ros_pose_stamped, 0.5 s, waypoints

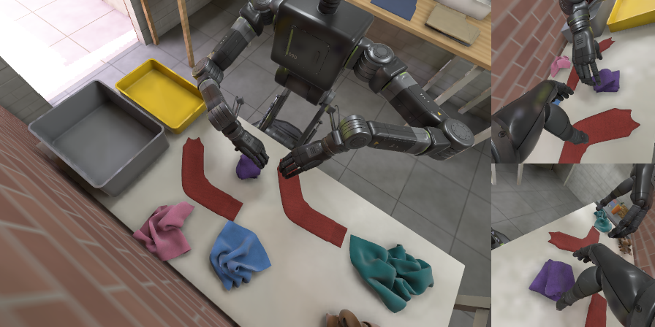R 455 48 102, -1 2 -100, -24 97 2, 96, tips 16 -10 123, 21 104 125, 4 104 126, -13 104 121, -28 103 103. L 426 210 182, 0 0 -100, -77 64 0, 89, tips 15 5 124, 21 -99 125, 3 -99 125, -12 -99 122, -27 -99 105. Base. Camera 828 231 892, -38 -20 -90, -59 80 7
right_pose: {position: {x: 0.4550, y: 0.0479, z: 0.1017}, orientation: {x: 0.118, y: -0.993, z: -0.010, w: 0.003}}
right_gripper: {position: 0.0960}
right_thumb: {thumb_x: 0.0155, thumb_y: -0.0104, thumb_z: 0.1234}
right_index: {index_x: 0.0214, index_y: 0.1035, index_z: 0.1250}
right_middle: {middle_x: 0.0037, middle_y: 0.1041, middle_z: 0.1256}
right_ring: {ring_x: -0.0128, ring_y: 0.1041, ring_z: 0.1212}
right_little: {little_x: -0.0282, little_y: 0.1035, little_z: 0.1028}
left_pose: {position: {x: 0.4263, y: 0.2103, z: 0.1820}, orientation: {x: 0.423, y: -0.906, z: 0.001, w: 0.001}}
left_gripper: {position: 0.0895}
left_thumb: {thumb_x: 0.0146, thumb_y: 0.0054, thumb_z: 0.1240}
left_index: {index_x: 0.0208, index_y: -0.0993, index_z: 0.1252}
left_middle: {middle_x: 0.0035, middle_y: -0.0989, middle_z: 0.1251}
left_ring: {ring_x: -0.0123, ring_y: -0.0992, ring_z: 0.1221}
left_little: {little_x: -0.0273, little_y: -0.0990, little_z: 0.1052}
base: {forward: 0.0000, left: 0.0000, turn_left: 0.000}

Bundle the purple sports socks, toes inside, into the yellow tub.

right_pose: {position: {x: 0.4556, y: 0.0481, z: 0.0149}, orientation: {x: 0.153, y: -0.988, z: -0.009, w: 0.004}}
right_thumb: {thumb_x: 0.0153, thumb_y: -0.0126, thumb_z: 0.1225}
right_index: {index_x: 0.0214, index_y: 0.1054, index_z: 0.1240}
right_middle: {middle_x: 0.0037, middle_y: 0.1059, middle_z: 0.1256}
right_ring: {ring_x: -0.0128, ring_y: 0.1071, ring_z: 0.1212}
right_little: {little_x: -0.0282, little_y: 0.1045, little_z: 0.1028}
left_pose: {position: {x: 0.4262, y: 0.2103, z: 0.1820}, orientation: {x: 0.423, y: -0.906, z: 0.001, w: 0.001}}
left_gripper: {position: 0.0893}
left_thumb: {thumb_x: 0.0147, thumb_y: 0.0052, thumb_z: 0.1241}
left_index: {index_x: 0.0205, index_y: -0.0990, index_z: 0.1252}
left_middle: {middle_x: 0.0035, middle_y: -0.0991, middle_z: 0.1251}
left_little: {little_x: -0.0274, little_y: -0.0997, little_z: 0.1048}
base: {forward: 0.0000, left: -0.0002, turn_left: 0.000}
